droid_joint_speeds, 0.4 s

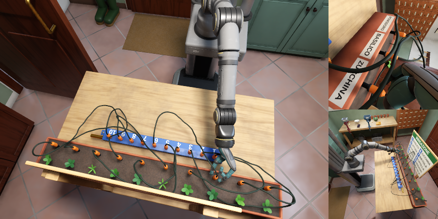R joints -12 60 -2 63 -6 -6 -60, 753 110 124, 70 -44 -57, 52 85 -1, 12, tips 12 22 105, 13 57 105, 5 36 61. Torso joints 577. Base. Camera 871 -19 892, -40 -13 -91, -21 98 -4

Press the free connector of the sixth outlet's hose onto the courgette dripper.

[-0.30, -0.40, -0.27, 0.50, 0.19, -0.08, 0.04, 0.84, 0.000, 0.000, 0.000, 0.000, 0.000, 0.000, 0.000, 0.000, 0.000, 0.000, 0.000, 0.000, 0.000]
